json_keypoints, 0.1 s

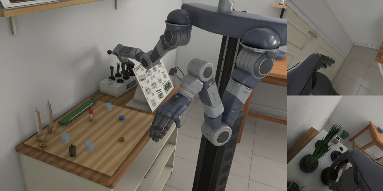R -16 -799 109, 0 0 -100, -91 -41 0, 25, tips 15 26 124, 24 66 126, 6 65 125, -10 42 57, -21 41 52. L 428 144 325, 0 0 -100, -100 0 0, 96, tips 15 12 123, 21 -106 124, 4 -106 125, -13 -107 122, -28 -104 102. Base. Camera 959 704 835, -54 -71 -45, -81 58 5
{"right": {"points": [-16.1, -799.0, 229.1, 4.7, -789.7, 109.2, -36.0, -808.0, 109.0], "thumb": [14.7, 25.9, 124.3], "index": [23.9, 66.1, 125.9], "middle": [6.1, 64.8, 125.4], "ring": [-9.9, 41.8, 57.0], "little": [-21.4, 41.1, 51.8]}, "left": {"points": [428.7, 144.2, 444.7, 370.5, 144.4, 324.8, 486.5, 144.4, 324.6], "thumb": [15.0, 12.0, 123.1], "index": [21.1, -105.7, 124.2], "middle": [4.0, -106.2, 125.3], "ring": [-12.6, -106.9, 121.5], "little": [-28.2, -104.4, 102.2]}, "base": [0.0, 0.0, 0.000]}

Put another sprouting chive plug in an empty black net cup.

{"right": {"points": [-16.1, -799.0, 221.1, -1.9, -792.9, 101.2, -29.3, -805.2, 101.1], "thumb": [15.7, 34.6, 122.5], "index": [23.1, 61.1, 124.8], "middle": [6.1, 61.1, 124.2], "ring": [-10.0, 42.0, 56.7], "little": [-21.0, 41.1, 51.7]}, "left": {"points": [428.7, 144.6, 444.7, 370.4, 144.7, 324.8, 486.4, 144.7, 324.5]}}
